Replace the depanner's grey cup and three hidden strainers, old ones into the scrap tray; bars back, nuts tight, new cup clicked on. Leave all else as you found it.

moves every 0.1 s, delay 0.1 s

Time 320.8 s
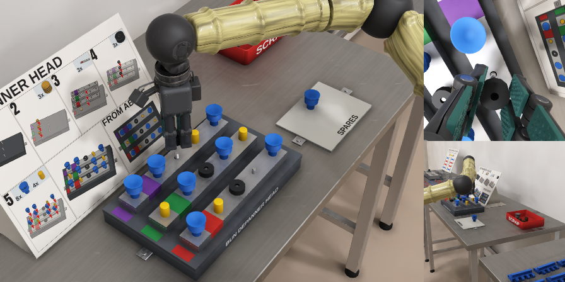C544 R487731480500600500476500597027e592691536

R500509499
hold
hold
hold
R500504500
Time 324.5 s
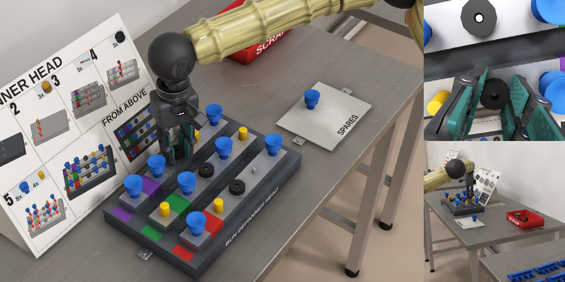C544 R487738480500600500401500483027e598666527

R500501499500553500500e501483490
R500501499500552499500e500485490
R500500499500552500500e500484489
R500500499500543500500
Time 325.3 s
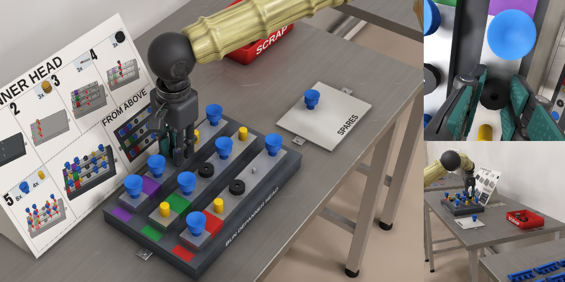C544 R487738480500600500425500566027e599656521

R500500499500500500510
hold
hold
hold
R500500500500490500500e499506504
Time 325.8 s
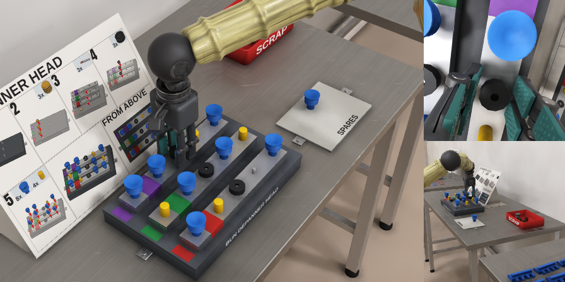C544 R487738479500600500425500566037e599656521

R500499500500469500500
R500499501500453499500e498517511
R500499500500448500500
R500501500500448500500e498518511
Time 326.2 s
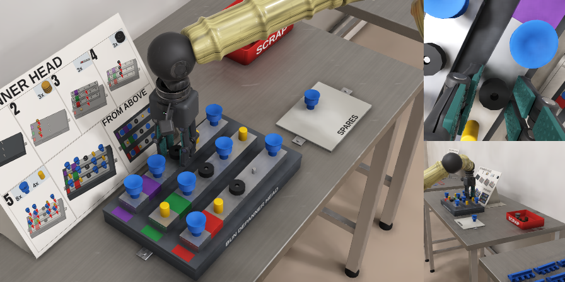C544 R487738480500600500402500522037e598662525

R500500499500447500500
R500500500500447500500e498517509
R500500500500447500500
R500500500500447499500e497516507
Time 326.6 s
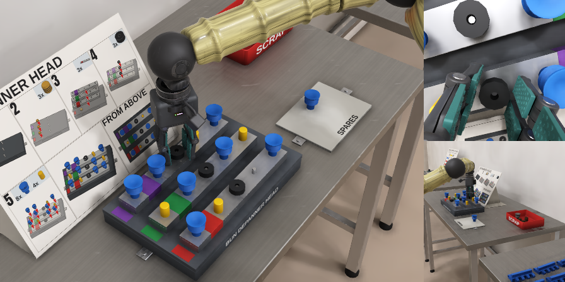C544 R487738480500600500416500446037e598669529

R500500499500447500500
R500500499500448500500e498515506
R500499500500447500500
R500500500500447500500e497514505
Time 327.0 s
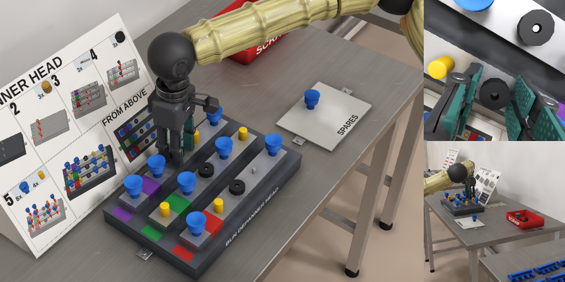C544 R487738480500600500479500402037e597675531

R500500499500447500500
R500500500500447500500e497513505
R500500500500447500500
R500501500500448500500e498512504
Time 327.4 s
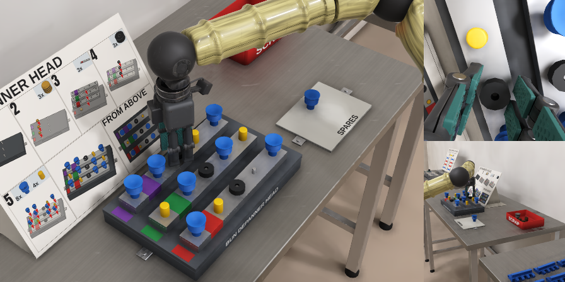C544 R487738480500600500556500417037e596680533

R500500499501447500500
R500500499500447500500e497512503
R500500499500447500500
R500500500500447500500e497512503
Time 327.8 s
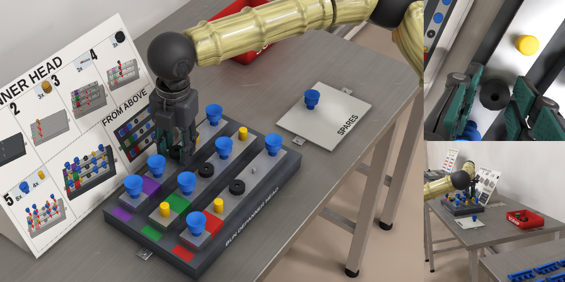C544 R487738480500600500600500491037e595685535

R500499500500448500500
R500500499500448500500e497510502
R500500499500447500500
R500500500500447500500e497510502
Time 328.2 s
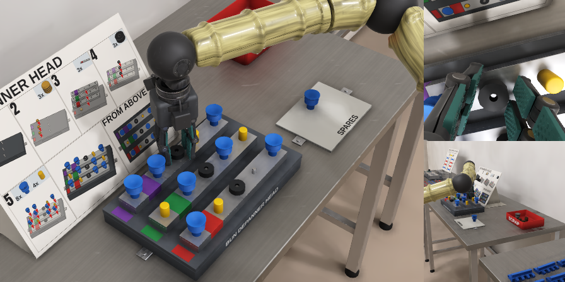C544 R487738480500600500582500557037e594689536

R500500500500447500500
R500500499500451500500e498509502
R501500499500470500500
R500500500500489500480
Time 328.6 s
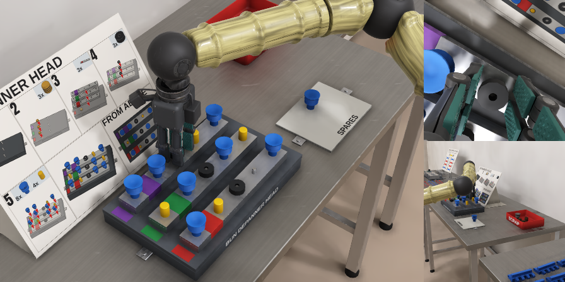C544 R487738480500600500521500598037e593693536

hold
hold
hold
R500500501501504500500
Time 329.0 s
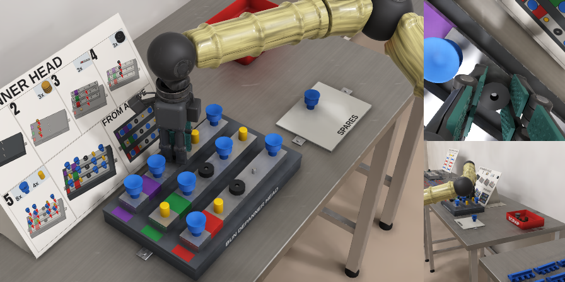C544 R487738479500600499519501598027e593693536

R500500500501522500500e500497499
R500500500500542500500
R500500500500552500500e502491498
R500500500501553500500e501492498
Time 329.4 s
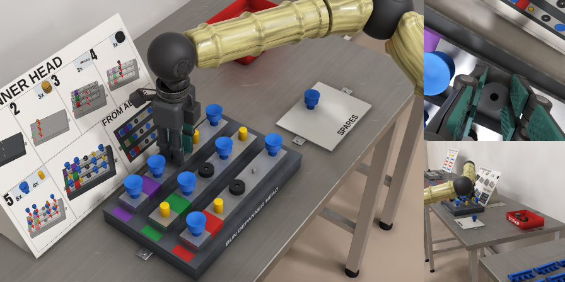C544 R487738479500600500565501576027e594690536

R500500500500553500500
R500500500500553500500e502491498
R500500500501553500500
R500500500500553500500e502490497
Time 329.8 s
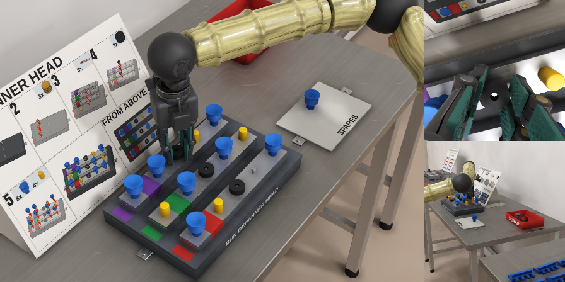C544 R487738479500600500599500516027e595686535

R500499500500553500500e501491497
R500499500501553500500
R500499500501553500500e501489496
R500499500500553500500
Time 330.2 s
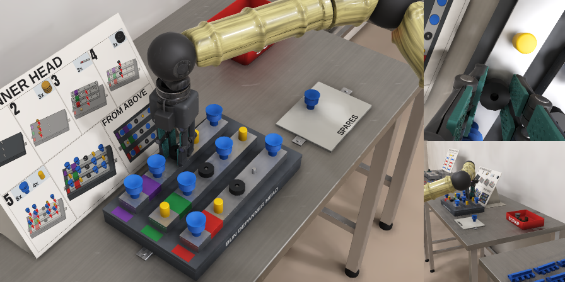C544 R487738480500600500574500433027e595682534

R500499500500552500500e502489496
R500499500501553500500
R500499500500553500500e501488495
R500499500500553500500
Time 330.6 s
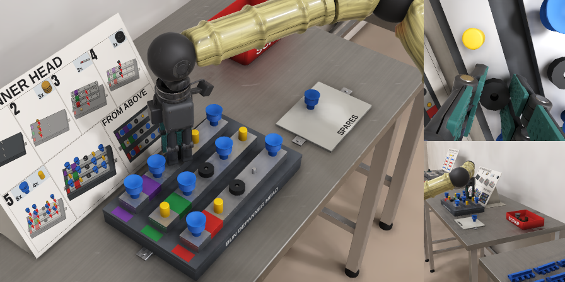C544 R487738480500600500505500400027e596677532

R500499500500553500500e501488495
R500499500500553500500
R500499500500553500500e501487494
R500499500500553500500
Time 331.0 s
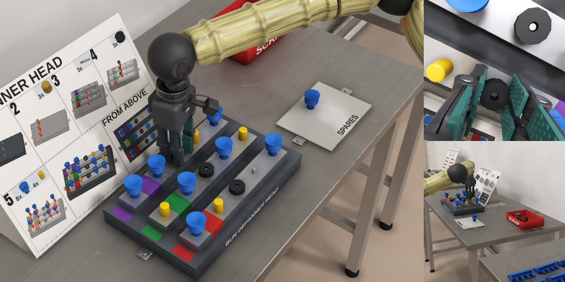C544 R487738480500600500440500420027e597671529

R500499500500553500500e501486493
R500499500500553500500
R500499500500553500500e501486492
R500499500501553500500
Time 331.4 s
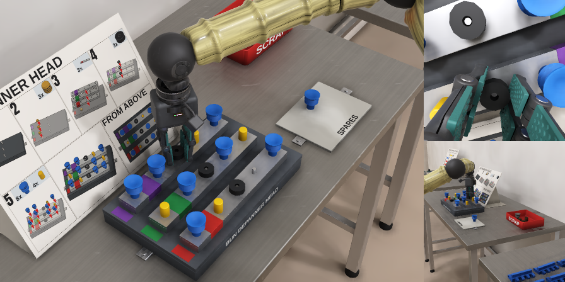C544 R487738480500600500401500487027e598665526

R500499500500552500500e501484490
R500499500500552500500e501484490
R500499500501539500500
R500499500501518500500
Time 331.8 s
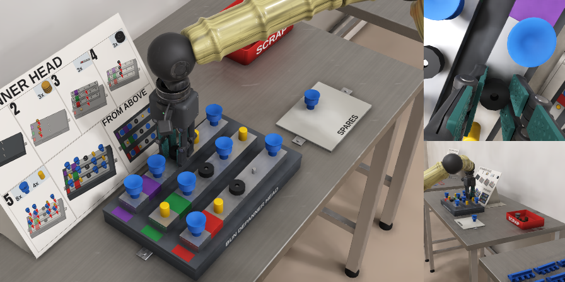C544 R487738480500600500422500563027e598658522

R500499500500504500500
hold
R500499500500500500511
hold
